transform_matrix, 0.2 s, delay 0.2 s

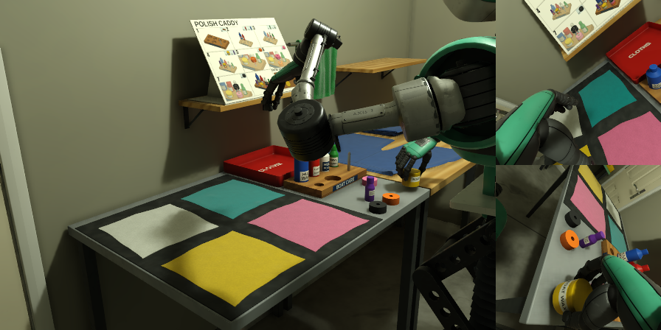R 353 -366 855, 25 -9 -96, 35 94 0, 49, tips 16 13 125, 21 77 126, 4 77 126, -13 71 122, -28 72 109. L 522 85 1136, 0 0 -100, -100 0 0, 96, tips 15 12 123, 21 -106 124, 4 -106 125, -13 -107 122, -28 -104 102. Base. Camera -217 1057 1365, 65 -70 -30, -74 -67 -3
right matrix: -0.902 0.354 0.247 0.353 0.342 0.935 -0.091 -0.366 -0.263 0.002 -0.965 0.855; gripper: 0.049; thumb: 0.016 0.013 0.125; index: 0.021 0.077 0.126; middle: 0.004 0.077 0.126; ring: -0.013 0.071 0.122; little: -0.028 0.072 0.109
left matrix: 0.001 -1.000 0.003 0.522 -1.000 -0.001 0.000 0.085 0.000 -0.003 -1.000 1.136; gripper: 0.096; thumb: 0.015 0.012 0.123; index: 0.021 -0.106 0.124; middle: 0.004 -0.106 0.125; ring: -0.013 -0.107 0.122; little: -0.028 -0.104 0.102
base: 0.000 0.000 0.000

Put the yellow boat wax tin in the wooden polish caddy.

right matrix: -0.908 0.337 0.248 0.361 0.326 0.941 -0.087 -0.360 -0.263 0.002 -0.965 0.890; gripper: 0.034; thumb: 0.016 0.032 0.122; index: 0.020 0.067 0.124; middle: 0.004 0.070 0.124; ring: -0.013 0.069 0.122
left matrix: 0.000 -1.000 0.004 0.522 -1.000 0.000 0.000 0.085 0.000 -0.004 -1.000 1.136
